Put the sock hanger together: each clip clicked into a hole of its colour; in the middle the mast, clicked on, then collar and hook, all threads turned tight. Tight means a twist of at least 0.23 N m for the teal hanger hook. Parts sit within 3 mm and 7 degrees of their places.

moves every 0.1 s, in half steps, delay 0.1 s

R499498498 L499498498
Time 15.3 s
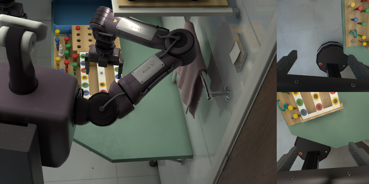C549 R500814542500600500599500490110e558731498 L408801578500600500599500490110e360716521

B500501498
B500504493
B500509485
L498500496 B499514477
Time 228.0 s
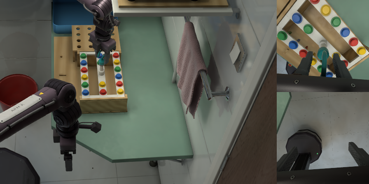C549 R477814452500600500510500401110e422733403 L497845593500600500574500432036e433755624

hold
hold
hold
hold
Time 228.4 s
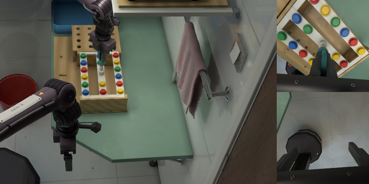C549 R477814452500600500510500401110e422733403 L497845593500600500574500432007e433755624

hold
L496500502500514500500
L496500502500544500500e506488490
L496502500500572500500
L496502500500592500500
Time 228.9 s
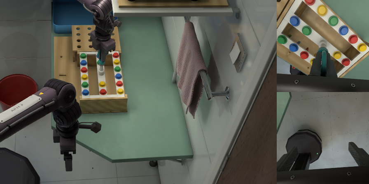C549 R477814452500600500510500401110e422733403 L497845593500600500562500422006e433754624

L496502502500604500500
L496502502500606500500e506480489
L496502502500604500500
L496502502500606500500
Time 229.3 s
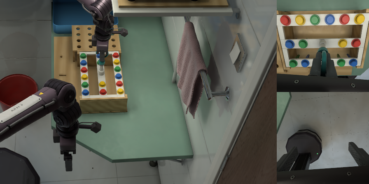C549 R477814452500600500510500401110e422733403 L497845593500600500492500400006e433750623

L496502502500606500500e507480486
L496502502500606500500e507488488
L496502502500606500500
L496502502500606500500e506502493
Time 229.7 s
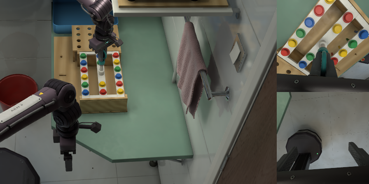C549 R477814452500600500510500401110e422733403 L497845593500600500422500437006e434746621

L496502502500606500500
L496502502500606500500e506508495
L496502502500606500500
L496502502500604500500e505504496
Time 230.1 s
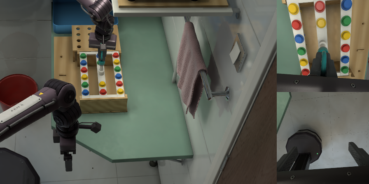C549 R477814452500600500510500401110e422733403 L497845593500600500401500514006e434746621

L496502502500604500500e505504496
L496502502500606500500e504508498
L496502502500606500500
L496502502500606500500e503502496
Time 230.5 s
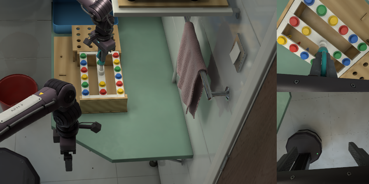C549 R477814452500600500510500401110e422733403 L497845593500600500442500582006e434746621

L498502501500606500500e504510498
L498502501500606500500
L496502502499606498500e503500496
L498502501500606500500e503502496
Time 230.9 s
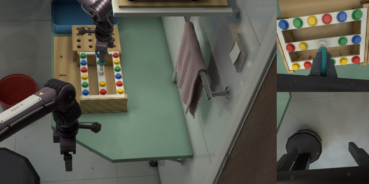C549 R477814452500600500510500401110e422733403 L497845593500600500520500598006e434746621

L498502501500604500500e506508495
L498502501499604498500
L498502501500606500500e503502496
L497502499500606500500
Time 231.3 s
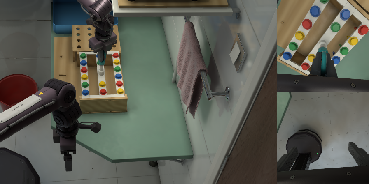C549 R477814452500600500510500401110e422733403 L497845593500600500584500553006e434745621

L496502500500604500500
L497502499500606500500
L497502499500596500500
L496502500500574500500
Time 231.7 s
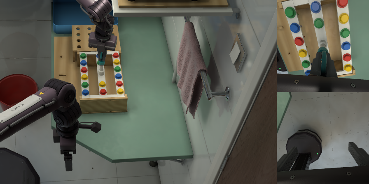C549 R477814452500600500510500401110e422733403 L497846593500600500597500475006e434743619

L497502499500560500500e509476476
L497502499500540500500e509466467
L496502500500516500500
L496502500500504500500
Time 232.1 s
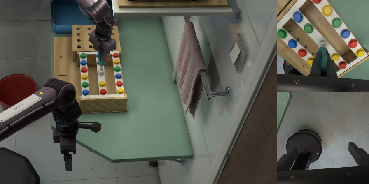C549 R477814452501600500510500401110e422733403 L497846593500600500576500435006e435737615

hold
L496502500500500500540
L496502500500500500540
L496502500500500500540
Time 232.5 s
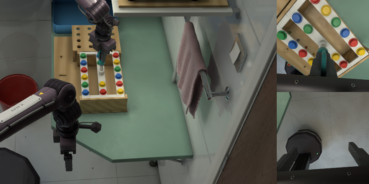C549 R477814452500600500510500401110e422733403 L497846593500600500575500434006e435736615

L496502500500500500540
L498502501500500500540
L500498500500500500540
L498498501500500500530
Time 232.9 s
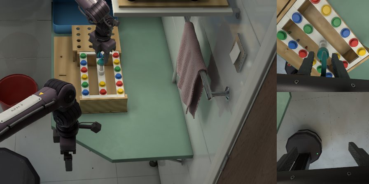C549 R477814452500600500510500401110e422734403 L497846593500600500575500434045e435736615

hold
hold
hold
hold
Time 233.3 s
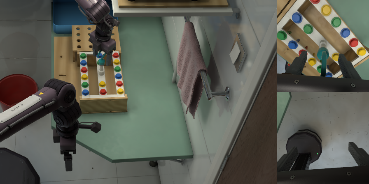C549 R477814452500600500510500401110e422734403 L497846593500600500575500434068e435736614

L497498499500480500500
L497498499499448498500e501524515
L496498502499418498500e499544527
L497498504500400500500
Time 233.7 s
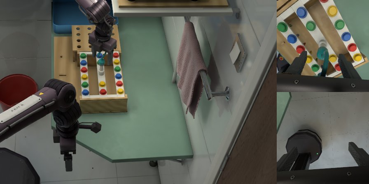C549 R477814452500600500510500401110e422733403 L497846593501600500590500456068e435738616

L497498504498392501500
L497498499500392500500
L497498499500392500500
L497500499500390500500
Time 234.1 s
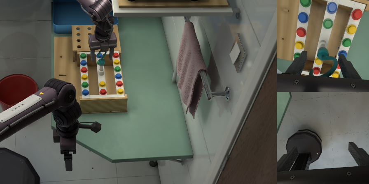C549 R477814452500600500510500401110e422733403 L497846593500600500593500536068e434745621

L498500501500390500500
L498500501500390500500e503518501
L498498501500390500500
L498498501500390500500
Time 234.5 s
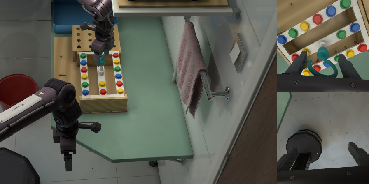C549 R477814452500600500510500401110e422733403 L497846593500600500534500594068e433750623

L498498501500390500500e502506499
L496500502500390500500
L497498499502400499500e503500496
L496500500500414500500
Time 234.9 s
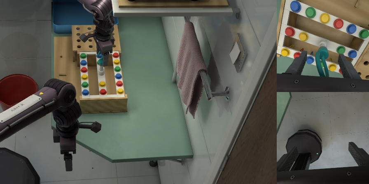C549 R477814452500600500510500401110e422733403 L497846593500600500453500588068e433753624

L499498498500442500500e506500493
L498500501500474500500
hold
L496498502
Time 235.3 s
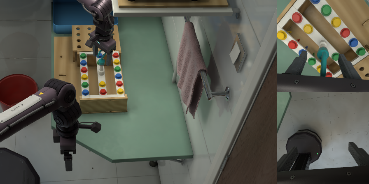C549 R477814452500600500510500401110e422734403 L497846593500600500425500566068e433753623

L496498502500502500460
L496498502500502500460
L498498501500500500460
hold
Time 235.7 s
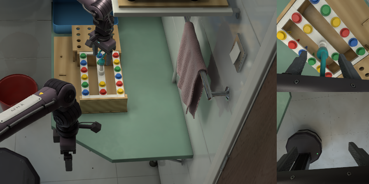C549 R477814452500600500510500401110e422734403 L497846593500600500425500567068e433753624

L497500499500500500460
L496500500500500500460
L498498501500500500467
L498498501
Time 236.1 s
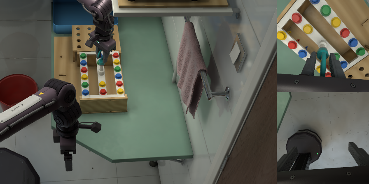C549 R477814452500600500510500401110e422734403 L497846593500600500425500566028e433753623

hold
hold
hold
L496500502500516500500
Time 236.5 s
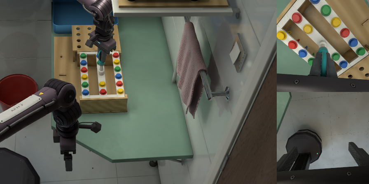C549 R477814452500600500510500401110e422734403 L497846593500600500425500566007e433753623

L496500502500542500500
L496500502500558500500
L498500501500562500500
L498500501500546500500
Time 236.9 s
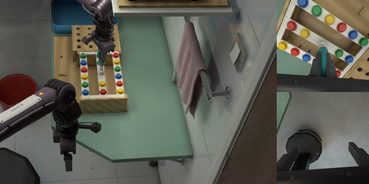C549 R477814452500600500510500401110e422734403 L497846593500600500450500586006e433752623

L496500502500522500500
hold
hold
L496500502500502500540
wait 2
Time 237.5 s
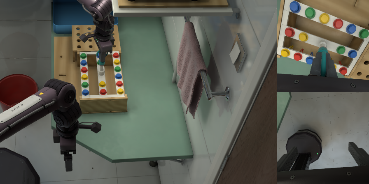C549 R477814452500600500510500401110e422734403 L497846593500600500463500593007e433751623

hold
hold
hold
hold
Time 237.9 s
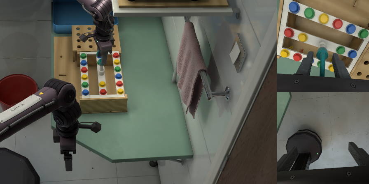C549 R477814452500600500510500401110e422734403 L497846593500600500463500593046e433751623

hold
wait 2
L497476499
L497452499e496474497
L497430499e492460497
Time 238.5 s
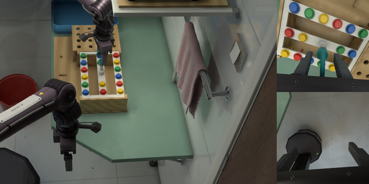C549 R477814452500600500510500401110e422734403 L497844593500600500464500593047e433750623

L494416501e489446492
L485414496500500500500e484442494
L470422488e478446499
L444452480e470464512
